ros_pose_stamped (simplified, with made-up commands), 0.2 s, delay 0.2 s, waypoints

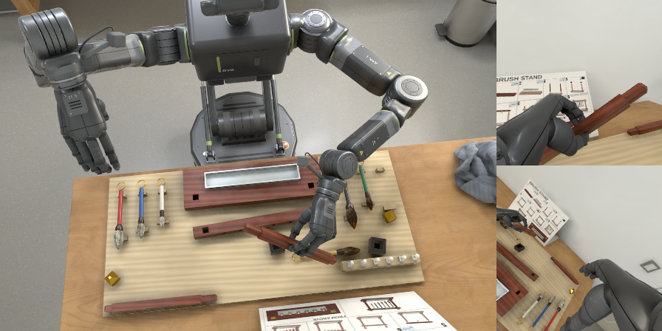R 500 -296 416, 0 0 -100, 98 18 0, 96, tips 15 -12 123, 21 106 124, 4 106 125, -13 107 122, -28 104 102. L 693 74 161, 38 -62 -68, -89 -7 -44, 17, tips 15 -29 124, 24 -61 125, 6 -61 125, -10 -42 56, -22 -41 51. Base. Camera 888 -45 1090, -41 3 -91, 11 99 -2
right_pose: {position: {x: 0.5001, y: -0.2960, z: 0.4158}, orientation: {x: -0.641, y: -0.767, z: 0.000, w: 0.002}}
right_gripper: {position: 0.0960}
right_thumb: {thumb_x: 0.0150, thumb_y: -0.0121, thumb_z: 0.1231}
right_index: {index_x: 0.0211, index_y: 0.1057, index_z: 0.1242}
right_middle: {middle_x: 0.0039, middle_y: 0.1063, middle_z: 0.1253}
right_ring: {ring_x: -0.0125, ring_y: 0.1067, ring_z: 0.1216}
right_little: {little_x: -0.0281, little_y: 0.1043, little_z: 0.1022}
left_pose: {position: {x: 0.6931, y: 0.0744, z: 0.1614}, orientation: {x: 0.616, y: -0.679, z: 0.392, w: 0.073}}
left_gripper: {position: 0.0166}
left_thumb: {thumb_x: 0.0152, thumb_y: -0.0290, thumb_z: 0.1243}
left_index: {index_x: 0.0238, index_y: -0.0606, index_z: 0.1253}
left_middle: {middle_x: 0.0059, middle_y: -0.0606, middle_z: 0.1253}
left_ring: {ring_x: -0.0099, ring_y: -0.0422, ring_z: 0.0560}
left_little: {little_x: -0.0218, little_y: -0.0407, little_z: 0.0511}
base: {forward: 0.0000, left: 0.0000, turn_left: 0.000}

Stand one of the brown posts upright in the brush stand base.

right_pose: {position: {x: 0.5005, y: -0.2965, z: 0.4150}, orientation: {x: -0.642, y: -0.767, z: 0.000, w: 0.002}}
left_pose: {position: {x: 0.6557, y: 0.0999, z: 0.1938}, orientation: {x: 0.558, y: -0.662, z: 0.478, w: 0.147}}
left_gripper: {position: 0.0023}
left_thumb: {thumb_x: 0.0172, thumb_y: -0.0509, thumb_z: 0.1173}
left_index: {index_x: 0.0224, index_y: -0.0501, index_z: 0.1212}
left_middle: {middle_x: 0.0054, middle_y: -0.0502, middle_z: 0.1209}
left_little: {little_x: -0.0213, little_y: -0.0406, little_z: 0.0510}
base: {forward: 0.0001, left: -0.0001, turn_left: 0.000}
